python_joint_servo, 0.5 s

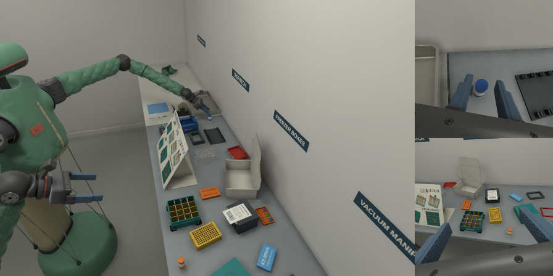R joints 23 52 20 125 -100 81 -10, 666 -467 457, 77 47 -43, 57 -81 14, 110. L joints 97 66 -122 80 -111 18 36, 940 675 97, 77 0 -64, 1 -100 1, 36. Torso joints 729. Base. Camera 1062 -986 1042, -6 81 -59, 100 8 0
right.servo_j([0.397, 0.902, 0.348, 2.177, -1.752, 1.416, -0.178])
right.gripper.move(0.110)
left.servo_j([1.688, 1.157, -2.122, 1.390, -1.945, 0.310, 0.621])
left.gripper.move(0.036)
torso.move(0.729)
base.move(0.000, 0.000, 0.000)

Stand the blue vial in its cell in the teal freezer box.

right.servo_j([0.415, 0.911, 0.342, 2.174, -1.744, 1.421, -0.168])
left.servo_j([1.618, 1.128, -2.072, 1.344, -1.966, 0.295, 0.628])
torso.move(0.720)
base.move(0.000, 0.000, 0.001)
